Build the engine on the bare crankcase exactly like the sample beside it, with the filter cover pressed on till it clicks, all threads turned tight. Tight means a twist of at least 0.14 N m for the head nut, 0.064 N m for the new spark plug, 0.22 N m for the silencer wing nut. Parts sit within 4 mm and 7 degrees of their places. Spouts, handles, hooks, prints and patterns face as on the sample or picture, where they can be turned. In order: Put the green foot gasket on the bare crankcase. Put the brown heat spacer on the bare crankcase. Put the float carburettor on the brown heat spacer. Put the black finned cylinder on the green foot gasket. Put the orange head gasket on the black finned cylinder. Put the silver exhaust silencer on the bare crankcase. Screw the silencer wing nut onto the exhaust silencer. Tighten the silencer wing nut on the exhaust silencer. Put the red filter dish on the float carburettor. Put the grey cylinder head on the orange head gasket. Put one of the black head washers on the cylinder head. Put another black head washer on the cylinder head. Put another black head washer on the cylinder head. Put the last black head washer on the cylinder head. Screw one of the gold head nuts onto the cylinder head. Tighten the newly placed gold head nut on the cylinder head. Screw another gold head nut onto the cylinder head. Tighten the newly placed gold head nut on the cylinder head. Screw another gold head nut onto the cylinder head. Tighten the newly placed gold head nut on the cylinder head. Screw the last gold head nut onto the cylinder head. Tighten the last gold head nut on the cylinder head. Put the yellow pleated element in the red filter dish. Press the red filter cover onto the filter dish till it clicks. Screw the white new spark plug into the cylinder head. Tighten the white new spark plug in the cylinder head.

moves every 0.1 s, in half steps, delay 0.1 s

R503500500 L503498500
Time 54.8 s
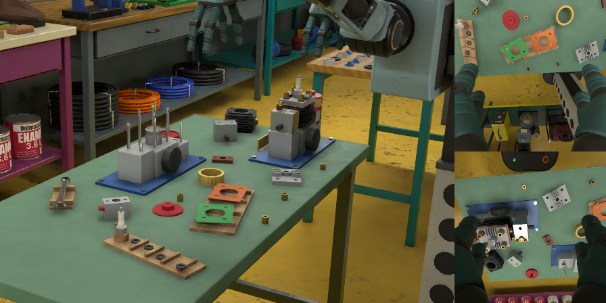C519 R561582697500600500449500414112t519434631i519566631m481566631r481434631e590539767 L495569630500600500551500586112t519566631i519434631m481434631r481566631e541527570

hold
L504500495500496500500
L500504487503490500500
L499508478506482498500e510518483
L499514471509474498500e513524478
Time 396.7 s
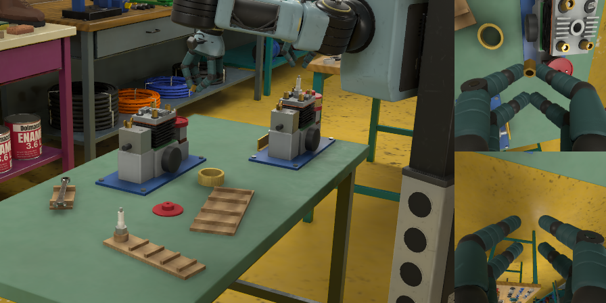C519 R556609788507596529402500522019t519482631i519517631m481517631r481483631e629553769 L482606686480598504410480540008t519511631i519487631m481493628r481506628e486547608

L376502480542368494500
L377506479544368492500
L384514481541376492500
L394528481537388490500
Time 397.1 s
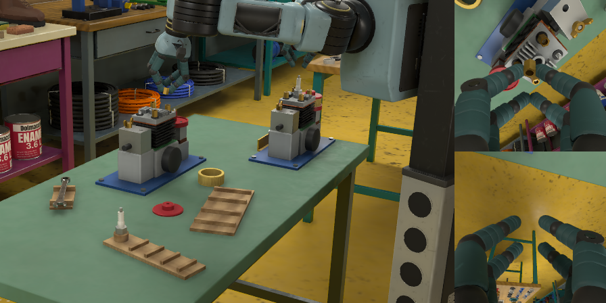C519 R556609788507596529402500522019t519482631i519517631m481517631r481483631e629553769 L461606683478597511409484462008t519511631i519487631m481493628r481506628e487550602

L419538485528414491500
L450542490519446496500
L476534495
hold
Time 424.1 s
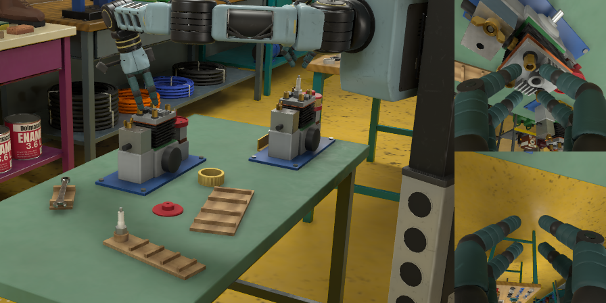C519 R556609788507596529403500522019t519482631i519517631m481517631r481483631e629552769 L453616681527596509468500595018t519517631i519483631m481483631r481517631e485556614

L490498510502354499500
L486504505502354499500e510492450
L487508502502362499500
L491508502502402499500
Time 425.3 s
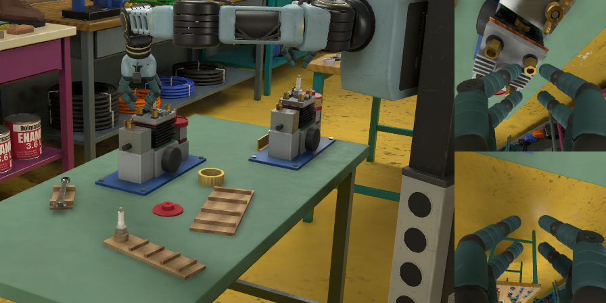C519 R556609788507596529402500522019t519482631i519517631m481517631r481483631e629552769 L449617683499596529400500495018t519517631i519483631m481483631r481517631e487555600

Lt500496500i500505500m500504500r500496500
L503498498500504500500i500501499r500498500
L503498498500504500500t500498499i500505498m500504499r500496499
L504498499500512500500t500495498i500510496m500508497r500492497
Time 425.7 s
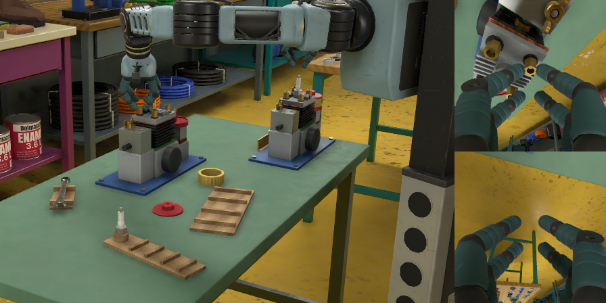C519 R556609788507596529402500522019t519482631i519517631m481517631r481483631e629552769 L449617683500596529400500498011t519514631i519487631m481487631r481513631e487555601

L509500498500550500500t500493497i500513495m500511495r500489495
L513498498500594500500
L516498495500626500500t500492497i500513495m500507497r500493497
L517498493500640500500r500495498
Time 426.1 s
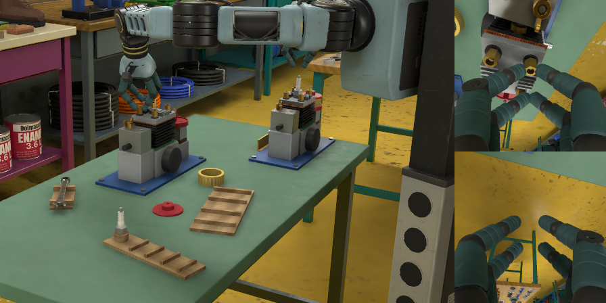C519 R556609788507596529402500522019t519482631i519517631m481517631r481483631e629552769 L450617683509596527405501530008t519513630i519488631m481493628r481506628e487556602

L517498490501644502500m500505498
L515498487501646502500e489502570
L513498483502648499500e493500572
L509498481500648500500e498498571
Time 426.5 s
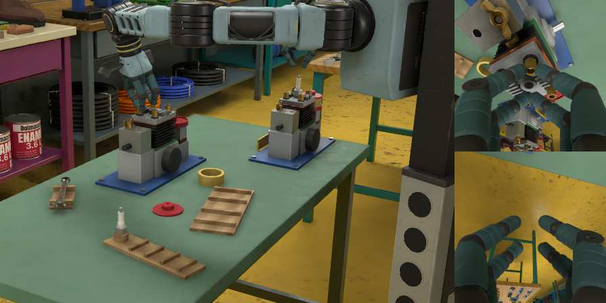C519 R556609788507595529402500522019t519482631i519517631m481517631r481483631e629552769 L453617680527596509468500595008t519512630i519488631m481494628r481506628e485557615

L504498482500646500500e501494566
L501498482500646500500
L497498482500646500500
L493498483500646500500
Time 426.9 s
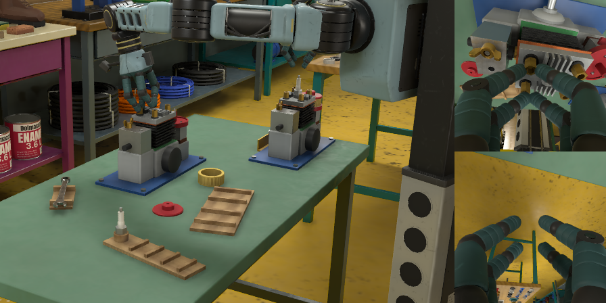C519 R556609788507596529402500522019t519482631i519517631m481517631r481483631e629553769 L453617677527596489540500592008t519512630i519488631m481494628r481506628e485556622

L490498487500646500500
L489498488498646501500
L487498492498646501500
L485498496500646500500
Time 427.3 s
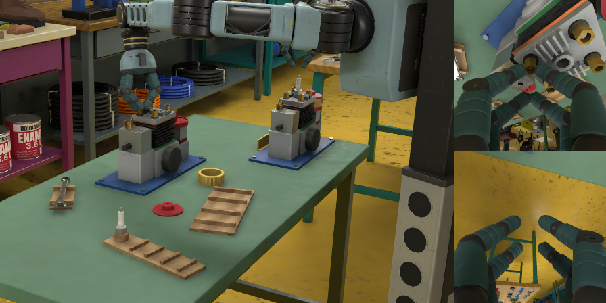C519 R556609788507596529402500522019t519482631i519517631m481517631r481483631e629553769 L450617675506596471598500521008t519512630i519488631m481494628r481506628e485555624

L484498499500646500500
L485498503500646500500
L488498507500646500500e501488454
L491498512500638500500
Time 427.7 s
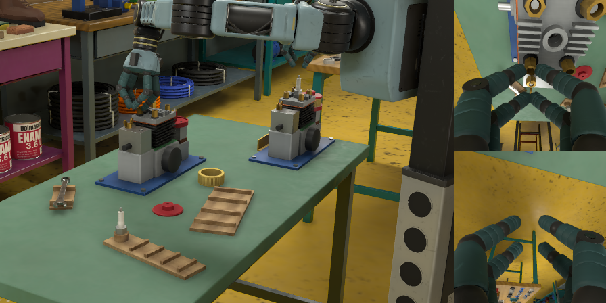C519 R556609788507596529403500522019t519482631i519517631m481517631r481483631e629553769 L447617675485596475586500449008t519512630i519488631m481494628r481506628e485554620

L496498508500600500500
hold
hold
hold
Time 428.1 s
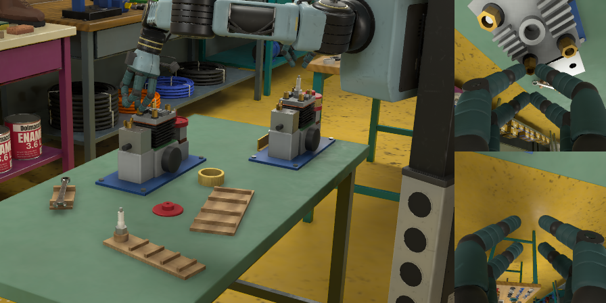C519 R556609788507596529402500522019t519482631i519517631m481517631r481483631e629553769 L445617677474596486548500412008t519512630i519488631m481494628r481506628e485553613

hold
hold
L503494498500494500500t500497499i500507497m500503499r500497499
L503492498500484500500t500501500i500501500m500499500r500499500
L505488494500450500500t500502500i500498500m500498500r500502500
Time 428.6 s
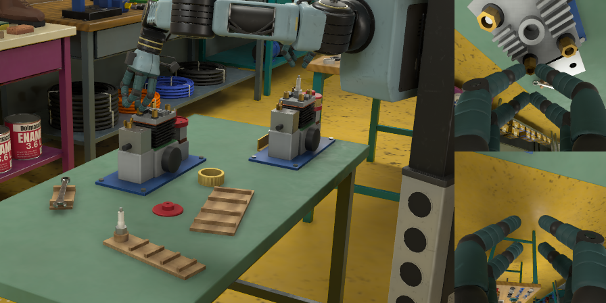C519 R556609788507596529402500522019t519482631i519517631m481517631r481483631e629553769 L445617677474596486549500413009t519513630i519487631m481493628r481506628e485553613

L508488491500416500500t500503500i500497500m500497500r500503500
L512492489500390500500r500503500
L514496492500378500500i500497500m500496501r500505501
L516504495500376500500m500494502r500506502
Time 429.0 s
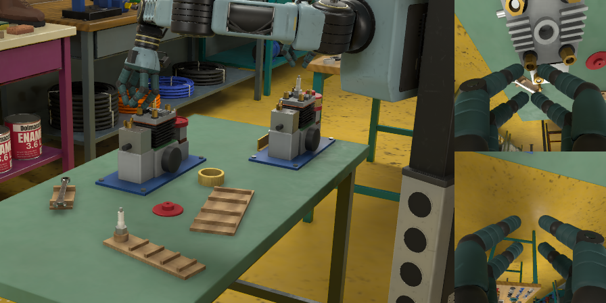C519 R556609788507596529402500522019t519482631i519517631m481517631r481483631e629553769 L446616675484596476583500445014t519516630i519485631m481491628r481509628e485553617

L518510497500382500500t500501501i500498500m500494502r500506502
L513510498498416501500m500495502r500505502
L509506498498454501500m500496501r500504501
Lt499501500
